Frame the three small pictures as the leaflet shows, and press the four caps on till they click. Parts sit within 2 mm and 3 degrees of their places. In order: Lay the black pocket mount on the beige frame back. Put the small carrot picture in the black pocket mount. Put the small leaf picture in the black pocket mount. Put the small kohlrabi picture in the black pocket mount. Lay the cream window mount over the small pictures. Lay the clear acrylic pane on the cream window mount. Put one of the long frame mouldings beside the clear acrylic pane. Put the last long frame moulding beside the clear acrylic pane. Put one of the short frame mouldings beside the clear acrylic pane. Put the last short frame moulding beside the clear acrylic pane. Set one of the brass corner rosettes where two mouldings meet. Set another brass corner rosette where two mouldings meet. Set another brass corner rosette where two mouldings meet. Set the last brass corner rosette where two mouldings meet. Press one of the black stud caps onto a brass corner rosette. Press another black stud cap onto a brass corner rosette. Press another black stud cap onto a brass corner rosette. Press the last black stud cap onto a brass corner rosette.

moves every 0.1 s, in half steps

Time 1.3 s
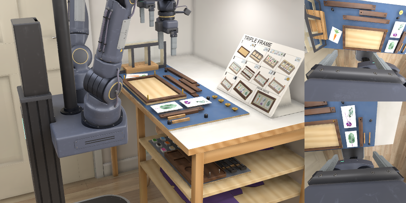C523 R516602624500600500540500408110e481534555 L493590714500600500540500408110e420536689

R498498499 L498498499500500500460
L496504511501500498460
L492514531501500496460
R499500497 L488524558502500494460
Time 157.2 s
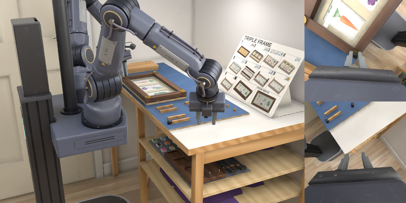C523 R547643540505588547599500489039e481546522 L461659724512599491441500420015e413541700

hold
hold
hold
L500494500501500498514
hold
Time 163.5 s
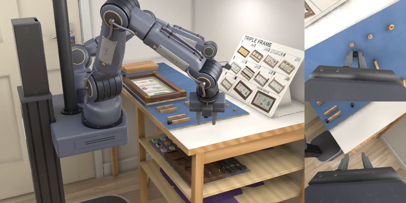C523 R547643540505588547599500489039e481546522 L564668660500600500488500401015e493580676

hold
hold
L498476499
L497448501
L493420506
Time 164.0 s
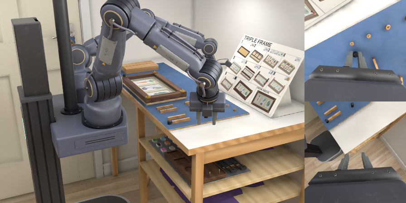C523 R547643540505588547599500489039e481546522 L564665660500600500488500401015e491578676

L483414517
L462442545
L442478574e453460559
L435494588e447464567
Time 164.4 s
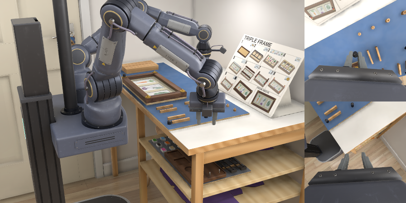C523 R547643540505588547599500489039e481546522 L557651669500600500488500401015e483568683

L433496585
L433496587
L431498586
L431498586
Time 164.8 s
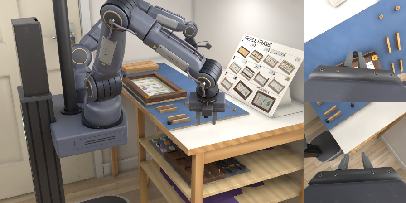C523 R547643540505588547599500489039e481546522 L543650687500600500488500401015e471560695

L433498587
L433498587
L433498585
L434498584
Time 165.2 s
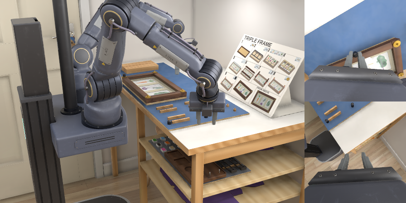C523 R547643540505588547599500489039e481546522 L528650706500600500488500401015e458556703

L433498587
L433498587
L433498585
L433498587
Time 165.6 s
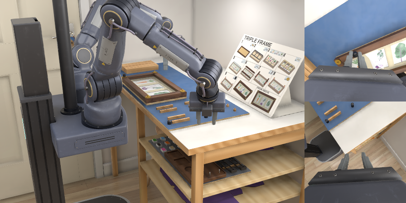C523 R547643540505588547599500489039e481546522 L514650725500600500488500401015e447554708

L438498581
L445502568
L454508555
L474520533
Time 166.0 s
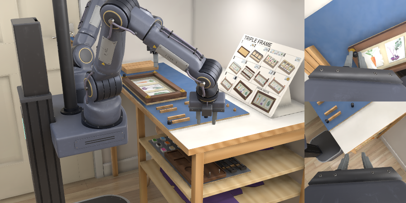C523 R547643540505588547599500489039e481546522 L502651741500600500488500401015e440554712

L490526513
L497520503e502510512
L498506499
hold
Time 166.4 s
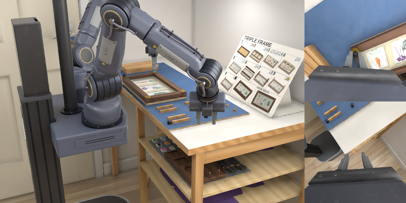C523 R547643540505588547599500489039e481546522 L501655742500600500488500401015e440556714

hold
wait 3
L499500497
hold
hold
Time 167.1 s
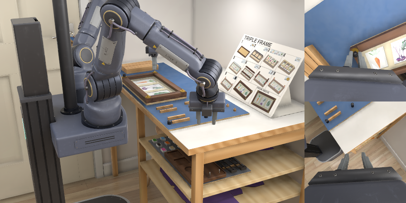C523 R547643540505588547599500489039e481546522 L501655742500600500488500401015e440556714

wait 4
L497502501
L497506503
L497508501
L498508499
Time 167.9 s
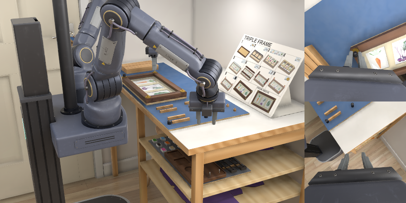C523 R547643540505588547599500489039e481546522 L501656742500600500488500401015e441556714

L498512499
L498514499
hold
L498502499
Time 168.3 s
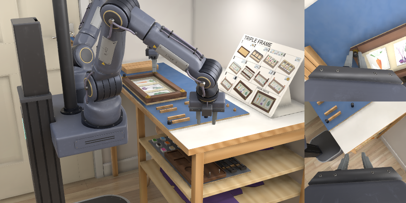C523 R547643540505588547599500489039e481546522 L501658742500600500488500401015e441557715

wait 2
L498510499
L498516499
L498518499
L498516499
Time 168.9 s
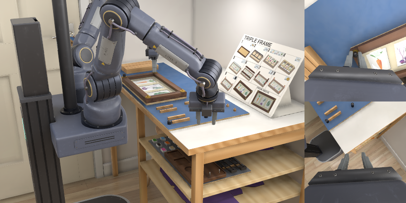C523 R547643540505588547599500489039e481546522 L501659742500600501488501401015e442557715

L498504499
L498494499
L498492499
hold
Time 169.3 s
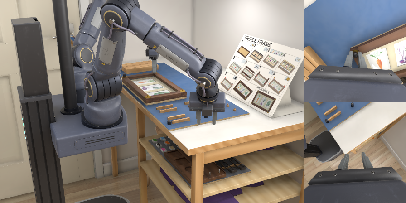C523 R547643540505588547599500489039e481546522 L501659742500600500488500401015e441557715

hold
L498492499
L498492499500500500514
hold
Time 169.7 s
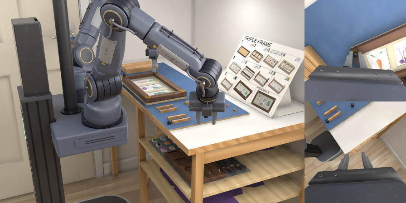C523 R547643540505588547599500489039e481546522 L501658742500600500488500401015e441557715

hold
hold
hold
hold
hold
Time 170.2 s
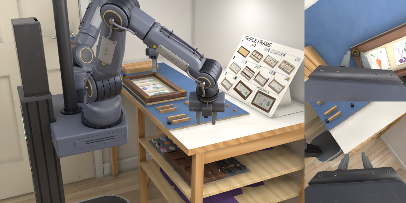C523 R547643540505588547599500489039e481546522 L501658742500600500488500401029e441557715

R499498502500500500490 L498496499
R500492515497500501500 L498478499
R502488533494500500500 L494460500
R504496560487500501500 L465452501
